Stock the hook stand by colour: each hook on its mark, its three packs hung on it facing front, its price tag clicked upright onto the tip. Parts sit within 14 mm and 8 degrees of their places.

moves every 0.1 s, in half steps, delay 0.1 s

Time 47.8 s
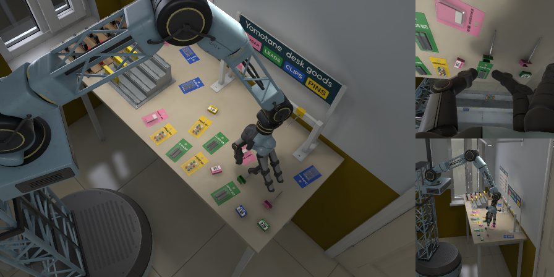C560 R545789393477593472576499435031t500472676i530625657m500526678r470624658e491632405

R499532494474484521500
R501524496480488515500
R500518497483490510500
R500510500488492506500
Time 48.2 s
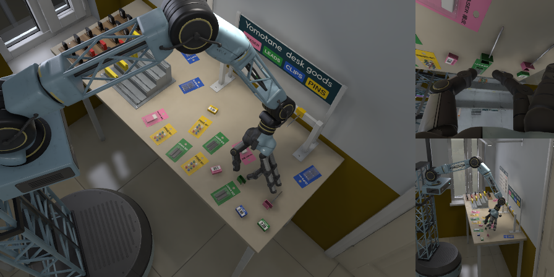C560 R544796391468582453583500444033t500471676i530625657m500527678r470624657e494649415

R500504500
hold
hold
hold
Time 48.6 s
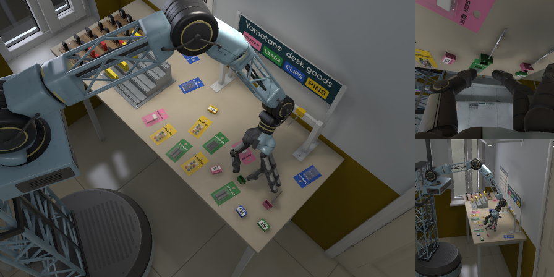C560 R544797391467578447585500447033t500471676i530625657m500527678r470624657e494653418

hold
R503516502501498498500
R504532505501496498500
R503542507500496500500
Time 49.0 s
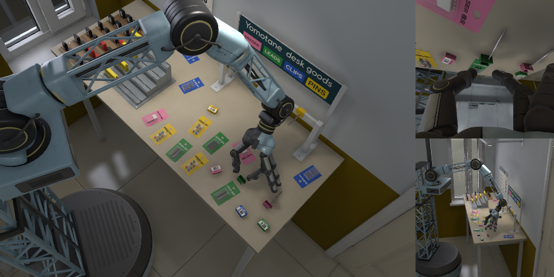C560 R545798391468579447585500448033t500471676i530625657m500527678r470624657e494654418

R502540504t500501500m500499500
R502534501500498500500t500502500
R500524500
R500514500t500501500
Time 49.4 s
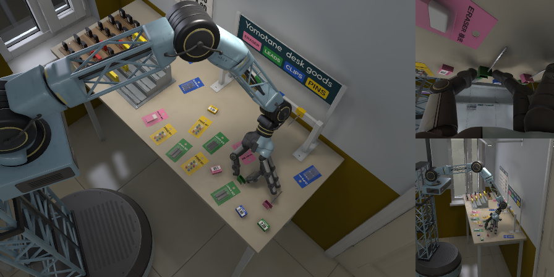C560 R545806392469579447586500449032t500471676i530625657m500526678r470624657e495661420

hold
R500506500501500498500
hold
Rt500502500m500497500
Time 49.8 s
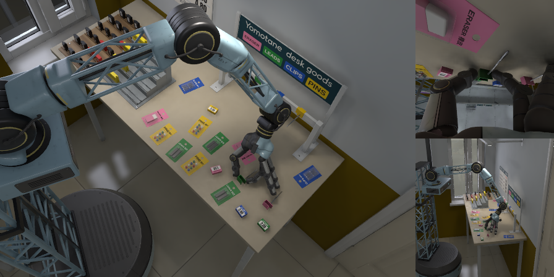C560 R545807392469579447587501450030t500472676i530625657m500526678r470624657e496662419

R500504500t500505500m500494500
R499504502
Rm500494500
R500504500t500505500m500494500
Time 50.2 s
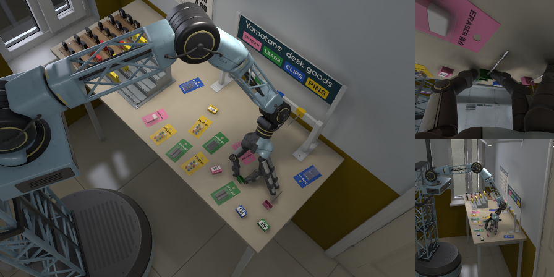C560 R545807392469579447587501450025t500474676i530625657m500522679r470624657e496661419

Rt500505500m500494500
Rt500504499i500499501m500495498
Rt500507497i500496504m500490495r500496503
Rt500510496i500492507m500485493r500492507
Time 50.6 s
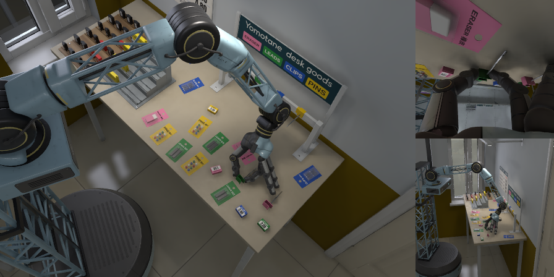C560 R545807393469579447587501450021t500475677i530625657m500519679r470624657e496661420

R501500498i500491507m500486494r500492507
R500482500t500511496i500492507m500485494r500492506
R499462502502504497500i500491507r500492506e495460489
R498446503507510493500t500509497i500492506m500487495r500492505
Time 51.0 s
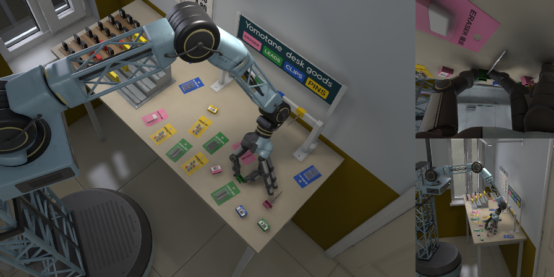C560 R545806392469579447587500450019t500476675i530617663m500518678r470616664e495660420

R495442504514518488500t500507498i500492505m500488495r500492505
R490444508521526480500t500506499i500493504m500490496r500492505
R488444511524532476500t500505499i500495503m500491497r500493504
R486442512528538473500t500506498i500494504m500490496r500494504
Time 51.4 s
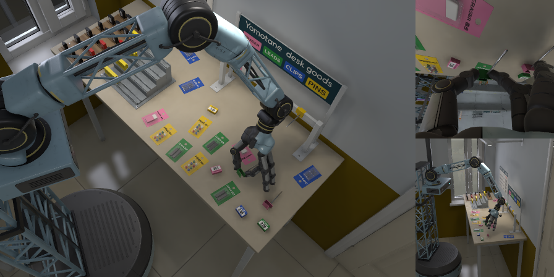C560 R544796394470584455582498442019t500476675i530609670m500519678r470607670e493645414

R486440517531542470500t500508498i500493504m500488496r500495502
R485440519532546468500i500495503m500487495r500496502
R485440521533548467500t500509497i500498501m500485494r500498500
R487444525532548468500t500509497i500499500m500484493r500497501
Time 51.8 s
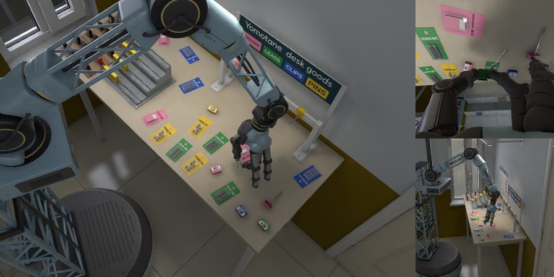C560 R542785397480596479563496422019t500476676i530602674m500519678r470600674e486623403

R489446526531550470500r500497501
R489450529532550471500i500498500r500496502
R490452532532550471500i500497501
R492454536532550471500i500496502
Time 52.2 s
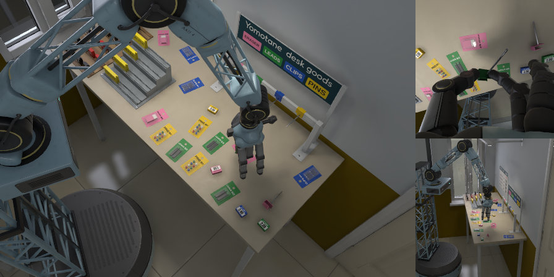C560 R539773404502600507528506404019t500477675i530599674m500519678r470596675e477605390

R494456540531552473500
R495460543530550475500
R497464542527548475500
R498464548528550473500e498500408
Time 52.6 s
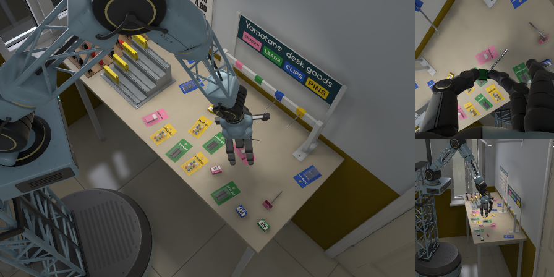C560 R539764412526594521496523403019t500477675i530596676m500519678r470594677e471596374

R501464554530552475500
R501464564531552473500
R505468567529552472500
R509474575528552471500
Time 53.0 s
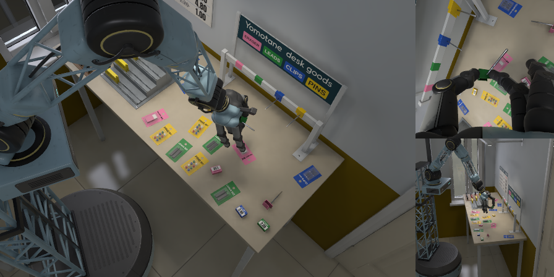C560 R539756422551583524468544416019t500477675i530595676m500519678r470594677e471597361

R512478581525554471500
R515486591522554469500
R517492595520554465500
R520500597516550463500
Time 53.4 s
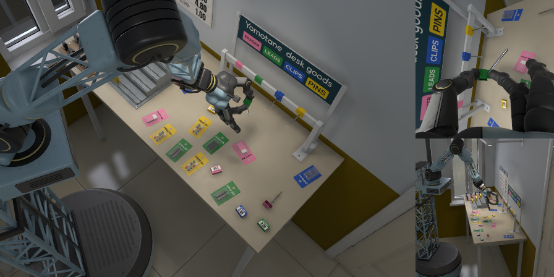C560 R542751437573567513451564441018t500477675i530595676m500519678r470594677e480606367

R521508595513548463500
R520514590511544464500
R521520583509540462500
R519522571506532463500
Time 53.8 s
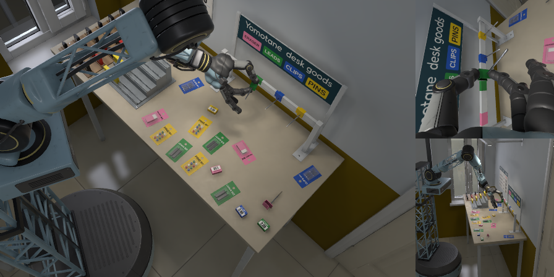C560 R546751455588547492453581464018t500477675i530595676m500519678r470594677e490624392

R515524559506526467500
R511520544504520473500
R508514530503514482500
R506510519501508488500t500507498i500499500m500486494
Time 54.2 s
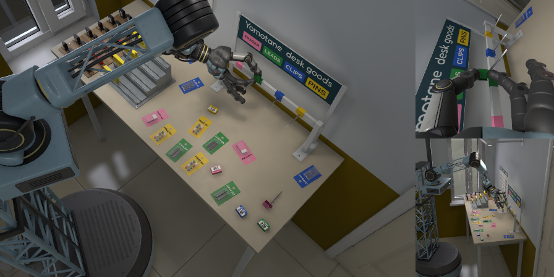C560 R549754466593530477465590475018t500477675i530595676m500519678r470594677e493643413

Rt500506498m500487495
Rt500503499i500500499m500492497r500501499
Ri500504498r500504498
Ri500506497r500506497
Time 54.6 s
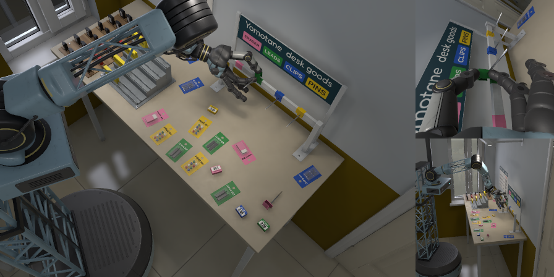C560 R550756469593524472470593477019t500477675i530594676m500519678r470594677e493647417

Ri500506497r500506497
hold
hold
R502502501504502505500i500502499r500502499
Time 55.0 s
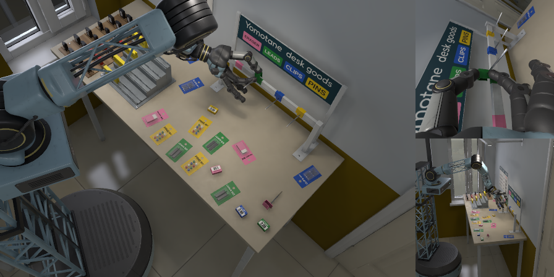C560 R550756469593524472470593477019t500476675i530600673m500519678r470601673e493647417

R504502505508506510500
R505502506508508513500
R505504506508506513500
R505512506506504509500
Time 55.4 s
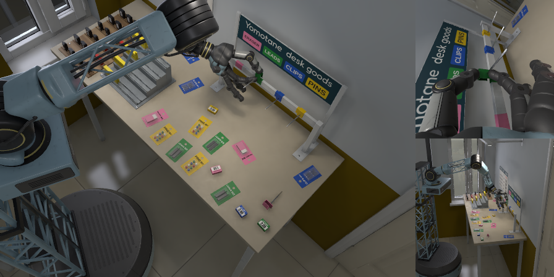C560 R551756469591530470464592482019t500476675i530602673m500519678r470602673e493647415

R505518503
R503524502
R500526503
R498526499t500505499
